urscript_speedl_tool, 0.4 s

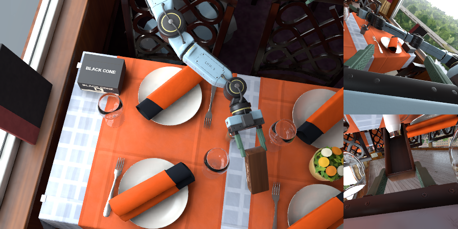R 279 1164 305, 26 15 -95, 97 0 26, 60. L 451 1043 848, -78 7 -62, -60 -37 71, 110. Camera 1306, 2 94 34, 100 -2 0

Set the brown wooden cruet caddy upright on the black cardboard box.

speedl(in_tool([0.031, -0.003, -0.011, 0.00, 0.00, 0.00]), a=5) # right
rq_move(153) # right
speedl(in_tool([0.000, 0.000, 0.000, 0.00, 0.00, 0.00]), a=5) # left
rq_move(0) # left
